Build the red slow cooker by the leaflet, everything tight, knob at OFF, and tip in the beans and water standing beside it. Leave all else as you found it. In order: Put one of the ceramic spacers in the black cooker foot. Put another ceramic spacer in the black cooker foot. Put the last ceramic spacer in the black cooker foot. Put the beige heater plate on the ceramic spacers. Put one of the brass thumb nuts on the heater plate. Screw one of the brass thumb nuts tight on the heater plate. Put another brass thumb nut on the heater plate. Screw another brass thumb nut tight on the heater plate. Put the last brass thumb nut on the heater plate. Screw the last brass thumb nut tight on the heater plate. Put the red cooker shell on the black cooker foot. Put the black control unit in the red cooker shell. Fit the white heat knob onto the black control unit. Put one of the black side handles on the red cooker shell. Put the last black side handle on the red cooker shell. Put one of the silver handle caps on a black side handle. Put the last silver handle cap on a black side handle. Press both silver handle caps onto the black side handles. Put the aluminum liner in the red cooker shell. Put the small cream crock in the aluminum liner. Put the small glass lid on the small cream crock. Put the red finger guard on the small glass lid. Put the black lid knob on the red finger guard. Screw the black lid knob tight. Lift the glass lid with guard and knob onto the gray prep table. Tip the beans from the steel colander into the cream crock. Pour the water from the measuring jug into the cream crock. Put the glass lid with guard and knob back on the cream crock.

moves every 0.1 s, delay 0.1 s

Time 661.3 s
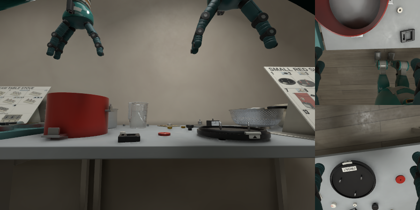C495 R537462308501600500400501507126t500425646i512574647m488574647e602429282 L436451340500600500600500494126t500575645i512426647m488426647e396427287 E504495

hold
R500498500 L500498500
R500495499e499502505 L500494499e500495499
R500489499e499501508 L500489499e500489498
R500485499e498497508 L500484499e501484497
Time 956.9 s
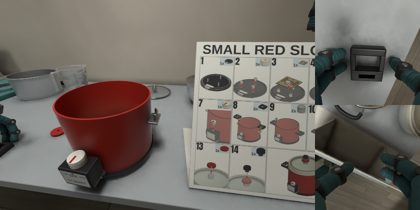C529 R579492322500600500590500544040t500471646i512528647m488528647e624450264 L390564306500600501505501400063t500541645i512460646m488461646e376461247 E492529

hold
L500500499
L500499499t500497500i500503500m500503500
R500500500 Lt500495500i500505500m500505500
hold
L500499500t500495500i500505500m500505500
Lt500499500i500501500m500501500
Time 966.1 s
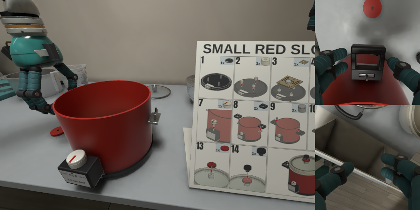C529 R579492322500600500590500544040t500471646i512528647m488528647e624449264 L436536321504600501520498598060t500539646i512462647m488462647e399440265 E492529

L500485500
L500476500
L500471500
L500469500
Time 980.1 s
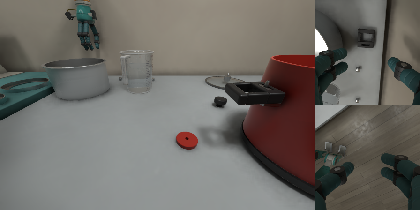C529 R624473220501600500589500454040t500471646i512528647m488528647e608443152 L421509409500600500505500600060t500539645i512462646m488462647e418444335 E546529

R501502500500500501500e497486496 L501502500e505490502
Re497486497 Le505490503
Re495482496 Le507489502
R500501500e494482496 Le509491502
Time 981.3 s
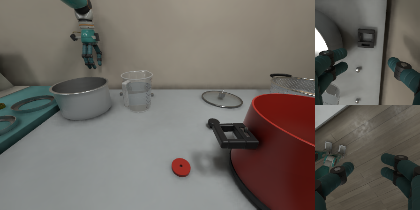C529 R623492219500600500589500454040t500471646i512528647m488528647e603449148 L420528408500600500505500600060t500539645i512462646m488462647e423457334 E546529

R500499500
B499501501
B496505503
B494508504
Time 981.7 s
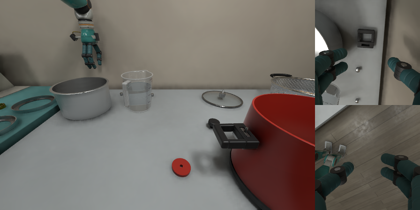C529 R623492219500600500589500454040t500471646i512528647m488528647e602449148 L420528408500600500505500600060t500539645i512462646m488462647e422457334 E546529

B496507503
hold
R502501500
hold
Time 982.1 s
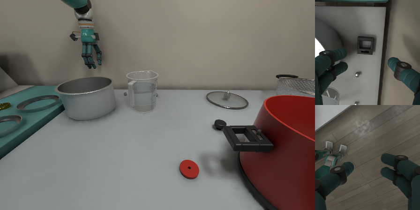C529 R623492219500600500589500454040t500471646i512528647m488528647e603449148 L420529408500600500505500600060t500539645i512462646m488462647e423457334 E546529

hold
hold
hold
hold
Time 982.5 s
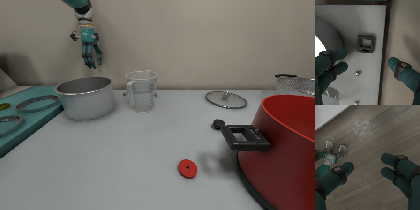C529 R623492219500600500589500454040t500471646i512528647m488528647e603449148 L420528408500600500505500600060t500539645i512462646m488462647e423457334 E546529

hold
hold
hold
R500498500 L500499500
R500498500e501503500 L500498500e496497500
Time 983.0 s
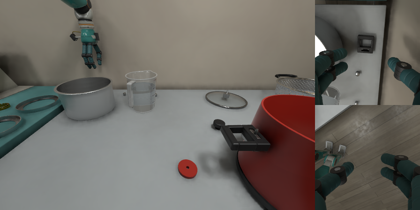C529 R623492219500600500589500454040t500471646i512528647m488528647e603449148 L420528408500600500505500600060t500539645i512462646m488462647e423457334 E546529

R500498500e503507500 L500498500e493498499
R499500500500500500500e505512501 Le492501500
Re505513501 L500496501e491502499
Re506518504 Le492508499
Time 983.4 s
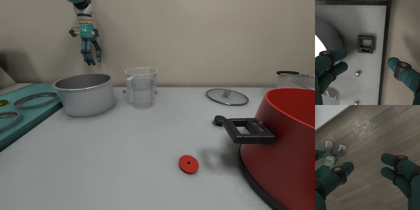C529 R623486219500600500589500454040t500471646i512528647m488528647e604446148 L420523408500600500505500600060t500539645i512462646m488462647e421451334 E546529

Re505515504 L500496501e492509498
R500501500e505516505 Le494512499
Re505516506 L500501500e496513499
R500500500e504513505 L500501500e497511499
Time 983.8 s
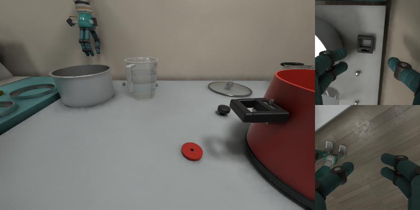C529 R624477219500600500589500454040t500471646i512528647m488528647e607444151 L421513409500600500505500600060t500539645i512462646m488462647e418446335 E546529

R500501500e503509504 Le499508500
R500499500
hold
hold
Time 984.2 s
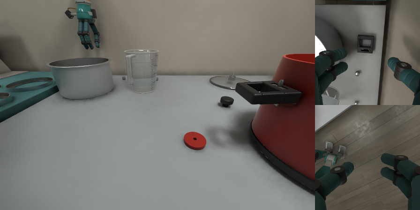C529 R624471220500600500589500454040t500471646i512528647m488528647e609442152 L422507409500600500505500600060t500539645i512462646m488462647e418443335 E546529

hold
hold
L500496500
L500494500
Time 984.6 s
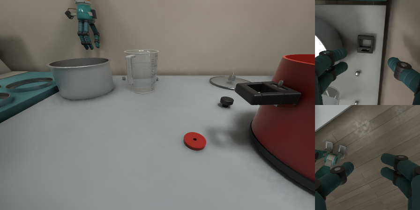C529 R624471220500600500589500454040t500471646i512528647m488528647e609442152 L422507409500600500505500600060t500539645i512462646m488462647e418443335 E546529

L501502500
L502515499500501500500
L504530498
L505539498500501500500
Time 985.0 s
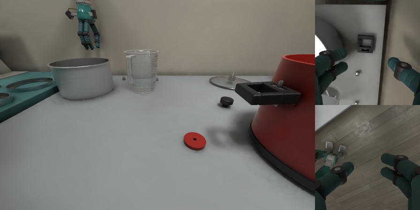C529 R624471220500600500589500454040t500471646i512528647m488528647e609442152 L422509409500600500506500600060t500539645i512462646m488462647e418443335 E546529

L506542498500501500500
L506540498
L504532499500501500500
L503521499
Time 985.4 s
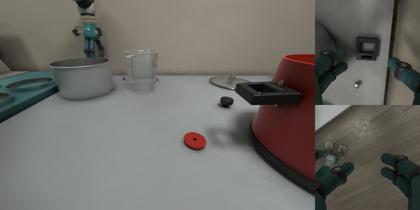C529 R624471220500600500589500454040t500471646i512528647m488528647e609442152 L425527408500600500507500600060t500539645i512462646m488462647e420448337 E546529

L502510500
hold
L500500500
hold
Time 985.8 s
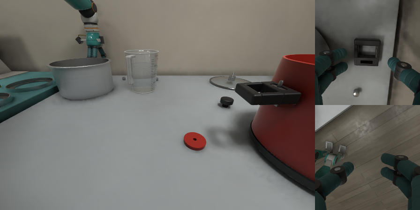C529 R624471220500600500589500454040t500471646i512528647m488528647e609442152 L425531408500600500508500600060t500539645i512462646m488462647e421449337 E546529

L500501500
L500507500
L501514500
L501519500
L501520501
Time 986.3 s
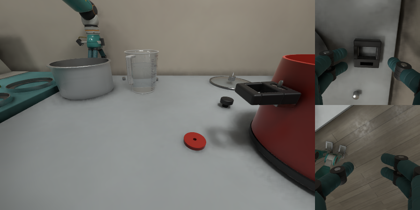C529 R624471220500600500589500454040t500471646i512528647m488528647e609442152 L425534408500600500508500600060t500539645i512462646m488462647e421451338 E546529

L500518501
L500515500
L499510499
L500506500
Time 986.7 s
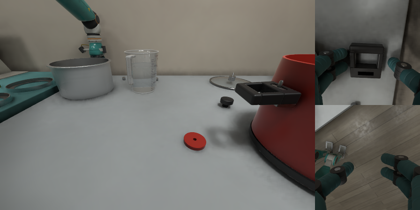C529 R624471220500600500589500454040t500471646i512528647m488528647e609442152 L425542408500600500508500600060t500539645i512462646m488462647e424455340 E546529

hold
hold
Li500499501
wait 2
L500501500
L500499500t500496500i500504500m500504500
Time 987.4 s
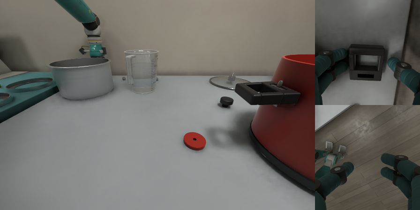C529 R624471220500600500589500454040t500471646i512528647m488528647e609442153 L425543408500600500508500600060t500539645i512462646m488462646e424455340 E546529

Lt500495500i500505500m500505500
Lt500495500m500505500
Lt500495500i500504500m500504500
Lt500483496i500513498m500513498
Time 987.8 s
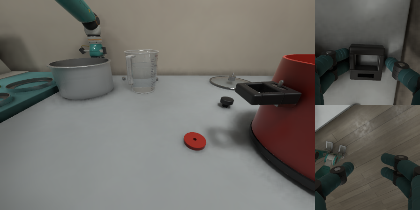C529 R624471220500600500589500454040t500471646i512528647m488528647e609442152 L425542408500600500508500600051t500535645i512466647m488466647e424455340 E546529

Lt500494499i500504499m500504499
Lt500490498i500508499m500508499
Lt500492499i500507499m500507499
Lt500495499i500505499m500505499
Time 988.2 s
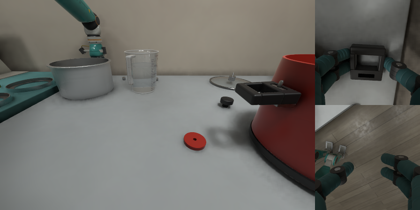C529 R624471220500600500589500454040t500471646i512528647m488528647e609442152 L425542408500600500508500600046t500531645i512469646m488468646e424455340 E546529

Lt500497499i500503499m500503499
Lt500498500i500502500m500502500
L500498500t500499500i500501500m500501500
L500489500t500497500
L500478500
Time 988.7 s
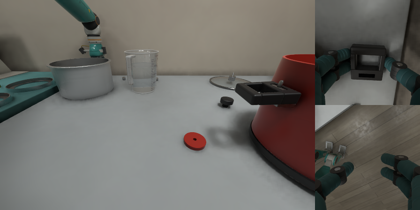C529 R624471220500600500589500454040t500471646i512528647m488528647e609442152 L425542408500600500508500600048t500533646i512468647m488468646e423454339 E546529

L500464500t500496500i500503500m500503500
L501452499500501499500
L504445497500503499500i500502500m500502500
L509445494500507500500t500498499
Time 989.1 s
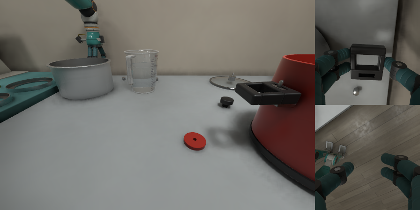C529 R624471220500600500589500454040t500471646i512528647m488528647e609442152 L426528408500600500508500600047t500532646i512468647m488468647e419448337 E546529

L522454485500517501500
L535465475500526501500t500499499
L544475469500529501500i500501500m500501500
L548481467499528500500
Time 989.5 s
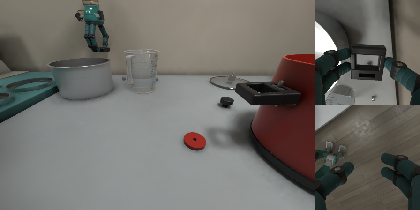C529 R624471220500600500589500454040t500471646i512528647m488528647e609442152 L434508402500600501531499595048t500533645i512468647m488468647e412442331 E546529

L550484466499528500500t500497500i500502500m500502500
L550484466499529500500t500496499i500503499m500503499
L550484465499529500500
L549485466499529500500
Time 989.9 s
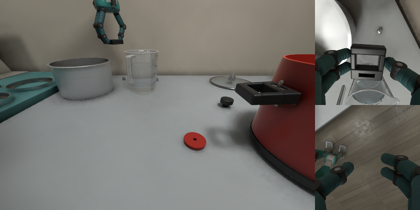C529 R624471220500600500589500454040t500471646i512528647m488528647e609442152 L458499386499600501571500570047t500533645i512469647m488468647e411440329 E546529

L549486466499529500500t500497500i500502500m500502500e515492506
L550486465499529500500t500496500i500503500m500503500e519489508
L550484465500529500500t500495500
L548487466499529501500t500496499
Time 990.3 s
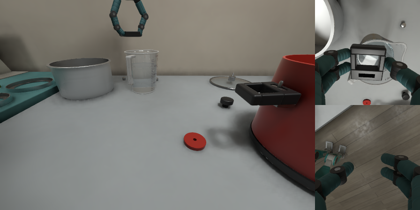C529 R624471220500600500589500454040t500471646i512528647m488528647e609442152 L477494373499600501592501539047t500532645i512468647m488468647e416438332 E546529

L550486466499529500500t500497499
L550485466499529500500t500498499i500502499m500502499
L550485466499529500500t500498500e538486507
L549486466499529500500t500498500i500501500m500501500
